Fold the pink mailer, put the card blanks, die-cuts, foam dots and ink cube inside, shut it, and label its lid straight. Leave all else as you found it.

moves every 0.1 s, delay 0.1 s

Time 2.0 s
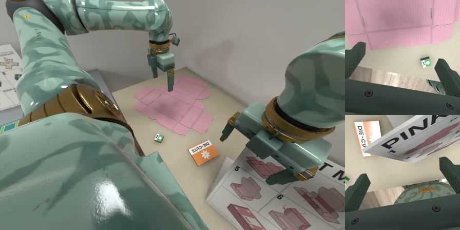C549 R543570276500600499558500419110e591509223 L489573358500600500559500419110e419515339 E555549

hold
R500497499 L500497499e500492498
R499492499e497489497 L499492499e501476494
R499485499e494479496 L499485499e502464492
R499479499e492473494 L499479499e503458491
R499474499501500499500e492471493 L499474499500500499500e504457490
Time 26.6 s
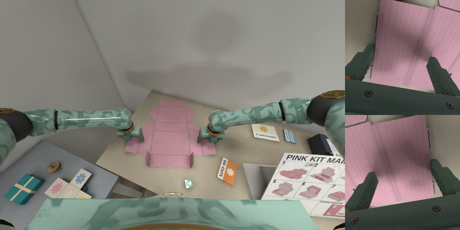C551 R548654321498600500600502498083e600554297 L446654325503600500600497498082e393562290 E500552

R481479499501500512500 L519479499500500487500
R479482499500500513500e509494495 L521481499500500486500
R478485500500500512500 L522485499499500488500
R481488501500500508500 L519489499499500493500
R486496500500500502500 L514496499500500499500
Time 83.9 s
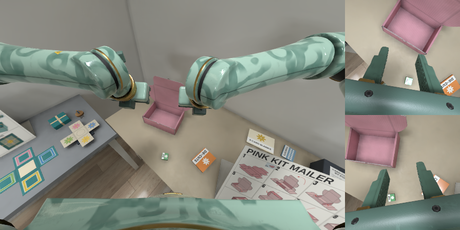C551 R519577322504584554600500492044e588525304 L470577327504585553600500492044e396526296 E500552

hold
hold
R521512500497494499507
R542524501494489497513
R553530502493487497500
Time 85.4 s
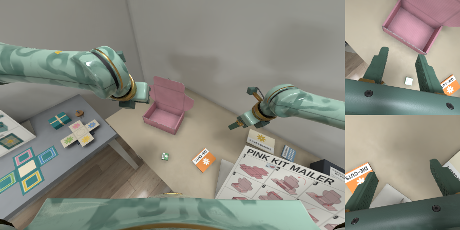C551 R577611323494596528588492546083e633547260 L471577327504585553600500492044e396526296 E500552

R552529501493486496507
R552529501493486496500
R551528501494487496506
R552528501494487496500
R551528501493486496506
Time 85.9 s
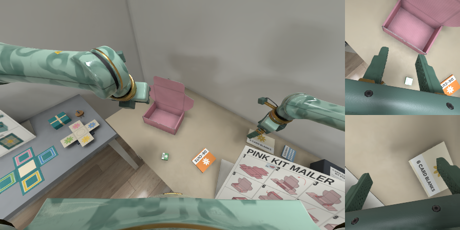C551 R605627324495599514573494568102e635548254 L471577327504585553600500492044e396526296 E500552

R549527501493486496500
R545524501494488496500
R536519501496491496500
R525513501497493497500
R511506500
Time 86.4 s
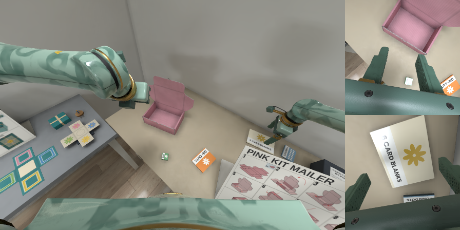C551 R629641325499600501556500583108e632553259 L470577327504585553600500492044e396526296 E500552

R503501500
hold
hold
hold
hold
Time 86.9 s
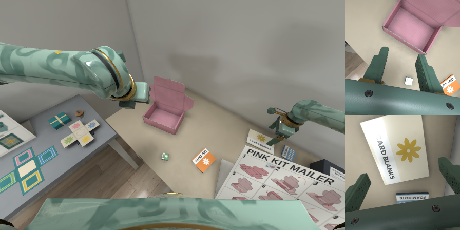C551 R632642325500600500553500585108e631554260 L471577327504585553600500492044e396526296 E500552

R499499501
hold
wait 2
R494506496506500496500
R489513494511500493500
R490520495508500495500
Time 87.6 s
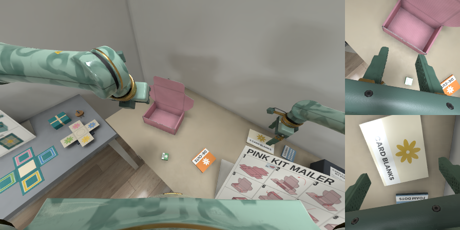C551 R631644324504600506553493584108e633554257 L471577327504585553600500492044e396526296 E500552

R496524498e496507506
R499527500
R500524501
R501515501
R503506503
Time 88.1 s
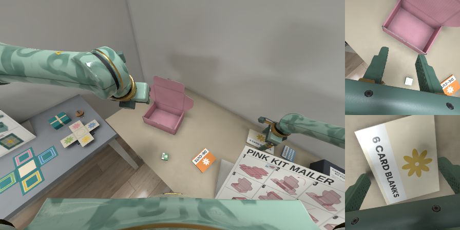C551 R629657324506599510553488584108e630559260 L470577327504585553600500492044e396526296 E500552

R503501504
R503500504500500501500
R502501504498500502500
R502502503496500502500
R502502503495500503500
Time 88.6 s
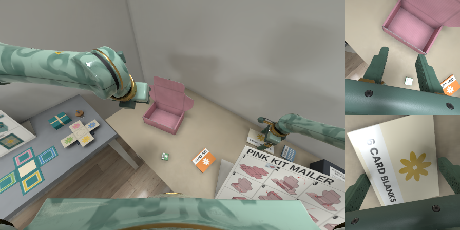C551 R630658326504600508553491584108e628561263 L470577328504585553600500492044e396526296 E500552

R501502502494500503500
R500502501496500503500
R500503500497499502500
R500504500
R500504500498500501487
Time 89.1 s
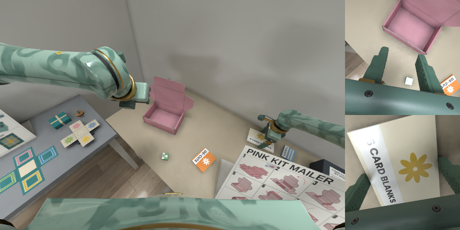C551 R631658327501600502553498585108e626562267 L471577328504585553600500492044e396526297 E500552

hold
hold
hold
hold
hold
R497505495
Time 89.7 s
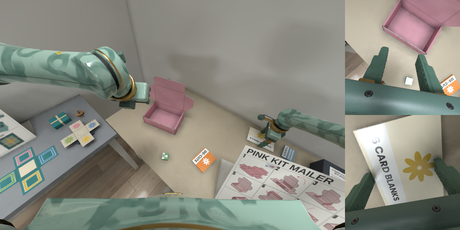C551 R631658327501600501554499584094e626563267 L471577328504585553600500492044e396526296 E500552

R495505491
R493505487
R493504487
R494504490
R497504495499500501500
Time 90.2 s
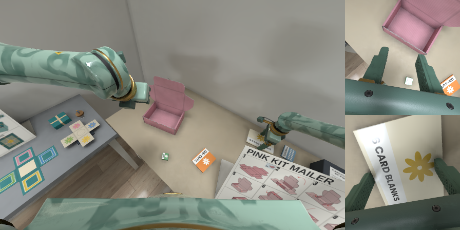C551 R629658324501600502553498585095e628561264 L471577328504585553600500492044e396526296 E500552

R499500496503500498500
R499495496507500496515
R500494499506500497500
R500497501503500498500
R500500502
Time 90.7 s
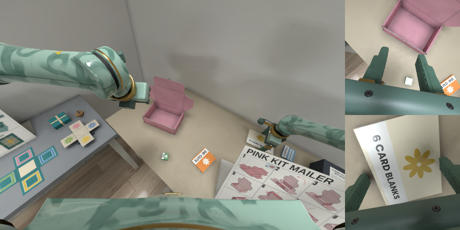C551 R629657323506599510553488584110e630559260 L471577328504585553600500492044e396526296 E500552

R500500501
hold
hold
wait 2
R500501502
R500502504500501500500
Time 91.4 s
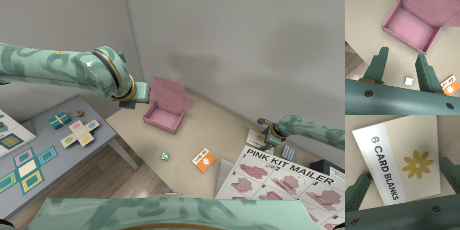C551 R629657323507599510553488584110e630559260 L471577327504585553600500492044e396526296 E500552

R501502504
R502501504499500501500
R503501504498500502500
R502502503496500503500
R502503502495500503500
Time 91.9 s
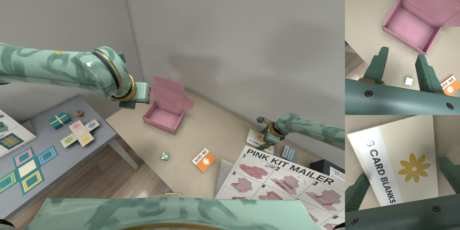C551 R630658325505600509554490584110e629560262 L471577327504585553600500492044e396526296 E500552

R501502503495500503500
R500501502496500503500
R500501501
R501501500499500500500
hold
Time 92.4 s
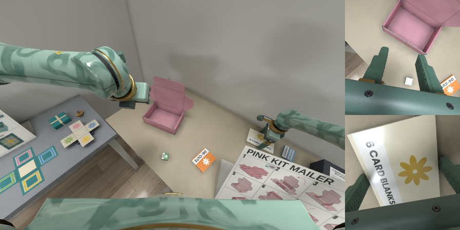C551 R630659327500600501554499584110e626563266 L471577327504585553600500492044e396526296 E500552

hold
R499499499500500500485
hold
hold
hold
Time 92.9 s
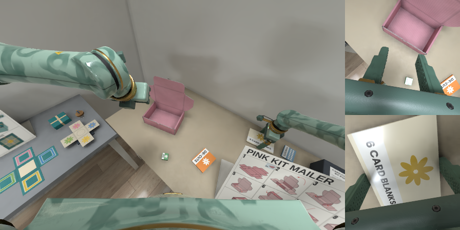C551 R630659326500600500554500584107e626563267 L471577327504585553600500492044e396526296 E500552

hold
R500500500
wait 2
R500479500
R500461499
R501461498
R500473499
R499486500
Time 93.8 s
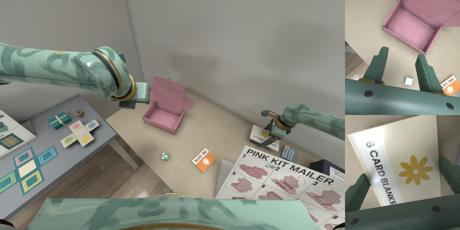C551 R630648326500600501554499584107e630557263 L471577328504585553600500492044e396526296 E500552

R500495500
R500499500
hold
hold
B501506497
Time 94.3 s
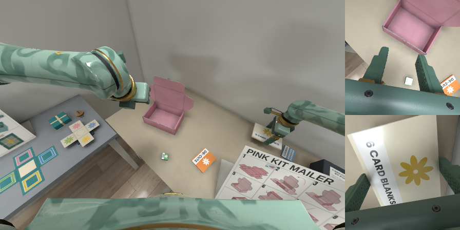C551 R630644327500600500554500584107e630555262 L471577327504585553600500492044e396526296 E500552

B504516492
B508528486
B511538481
B513547476
B515554473
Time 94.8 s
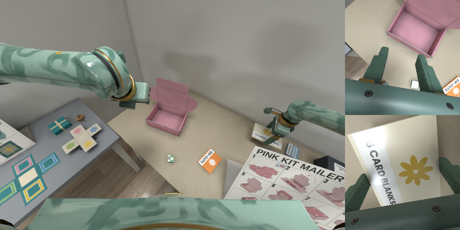C551 R630644327500600500554500584107e632555263 L470577327504585553600500492044e398526295 E500552

B517560470
B518563468
B519564468
B518562469
B517558471
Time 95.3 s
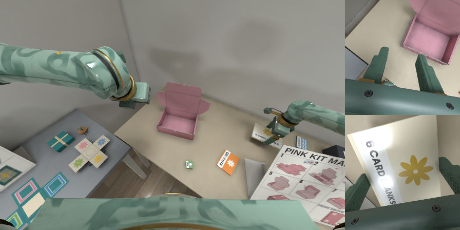C551 R630644327500600500554500584107e634555263 L471577328504585553600500492044e399526294 E500552

B515552473
B512543478
B509533484
B506522489
B503511494
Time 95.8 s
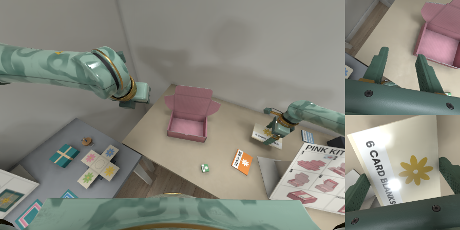C551 R631644326500600500554500584107e631555262 L471577327504585553600500492044e396526296 E500552

hold
hold
hold
hold
R474497505500497500500
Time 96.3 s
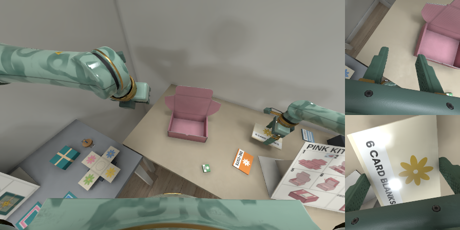C551 R630644326500600500554500584107e630555262 L471577327504585553600500492044e396526296 E500552

R449496509500495500500
R438495511500494499500
R438494511500494500500
R438494512501493500500
R439495512501493500500
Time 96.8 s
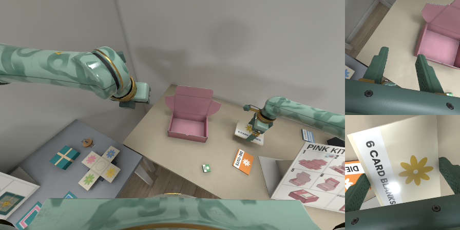C551 R604642332501600501546499589107e627557268 L471577327504585553600500492044e396526296 E500552

R438495511500493500500e480505528
R439494511500494500500
R439494511500494500500
R439495511500494500500
R438495512501493500500
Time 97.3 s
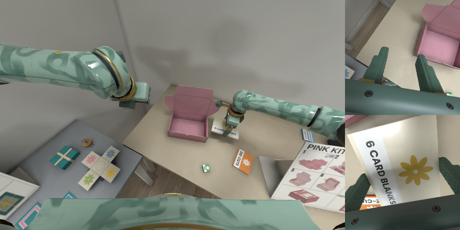C551 R571640338501600502535498594107e616560282 L471577327504585553600500492044e396526296 E500552

R438495512501493501500
R438494511501494501500
R440494511501494500500
R441495511501494500500
R446497510501494500500
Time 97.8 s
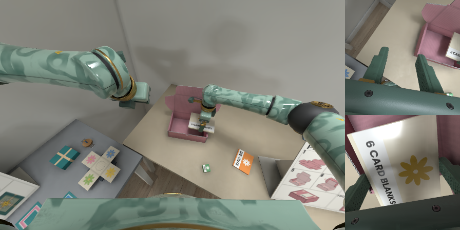C551 R535637345501600503523497597107e590564299 L471577327504585553600500492044e396526296 E500552

R462503507501496500500
R479508504501498500500
R491507501
hold
hold
